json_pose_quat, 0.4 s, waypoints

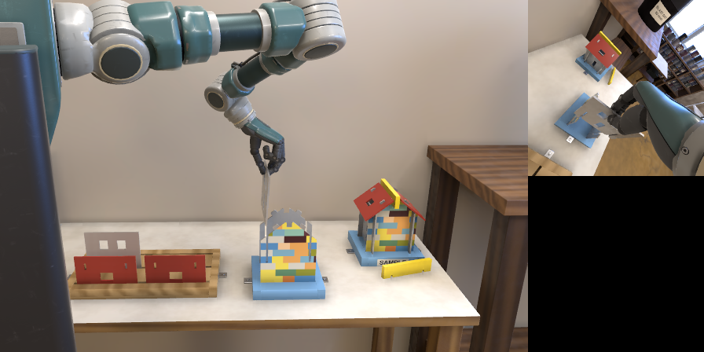R 316 -533 309, -3 1 -100, -22 -98 0, 0, tips 17 39 124, 21 53 126, 6 52 124, -10 40 61, -21 40 55. Base. Camera -722 -89 673, 87 -37 -32, -38 -92 1
{"arm": {"position": [0.316, -0.533, 0.309], "rotation": [0.004, -0.994, 0.111, 0.016], "gripper": 0.000, "thumb": [0.017, 0.039, 0.124], "index": [0.021, 0.053, 0.126], "middle": [0.006, 0.052, 0.124], "ring": [-0.010, 0.040, 0.061], "little": [-0.021, 0.040, 0.055]}, "base": [0.000, 0.000, 0.000]}

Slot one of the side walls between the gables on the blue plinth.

{"arm": {"position": [0.312, -0.540, 0.287], "rotation": [0.003, -0.991, 0.135, 0.018], "thumb": [0.020, 0.065, 0.112], "index": [0.020, 0.038, 0.119], "middle": [0.005, 0.041, 0.118], "little": [-0.020, 0.040, 0.056]}}
